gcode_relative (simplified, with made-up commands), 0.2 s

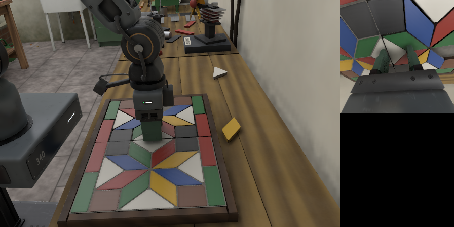R 428 -6 26, 0 0 -100, -11 99 0, 45. Camera 541 -528 365, -12 86 -50, 99 10 -6

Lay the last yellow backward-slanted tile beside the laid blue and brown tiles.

G91 G1 X3.8 Y0.1 Z12.5 A0.0 B0.0 C1.7 S40.5
